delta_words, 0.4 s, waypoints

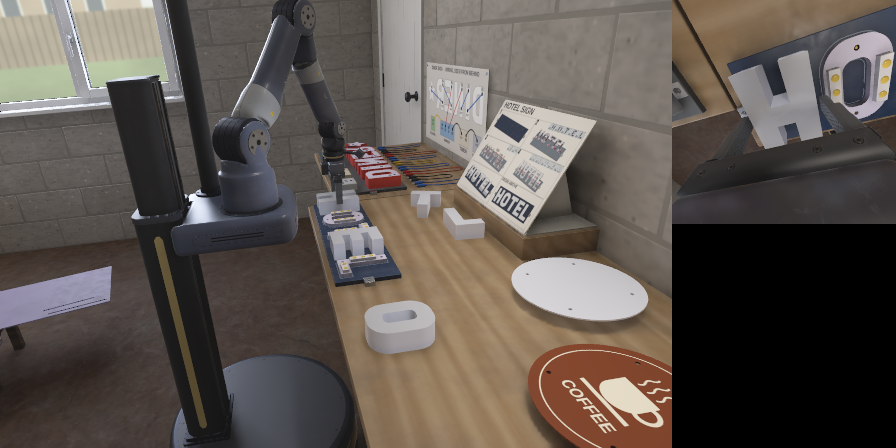R -31 481 1412, 0 100 0, 15 0 -99, 98. Base. Camera 540, -3 38 92, 100 7 0

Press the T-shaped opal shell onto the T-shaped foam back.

R right 24 up 33 near 3 ccw 5
